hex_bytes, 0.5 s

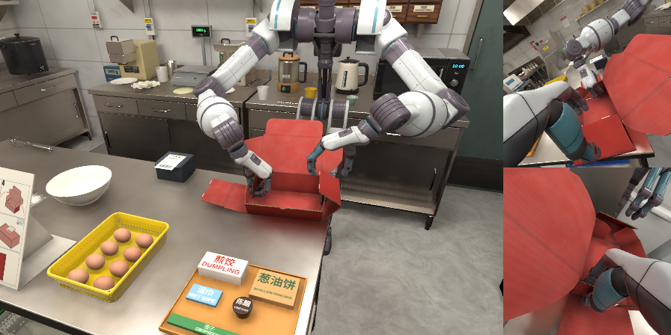R 3 642 981, -12 98 18, 92 17 -34, 0, tips 18 46 153, 30 61 153, 5 66 152. L 239 511 891, -10 99 10, 99 11 -4, 80, tips 21 -8 153, 30 -108 154, 6 -108 155. Base. Camera 1464, -1 49 87, 100 2 0

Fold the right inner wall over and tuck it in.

800800800800800800FEC8008008008008008008008008005F38007F58899585A71777FF87D8018017868017FF788801800800800
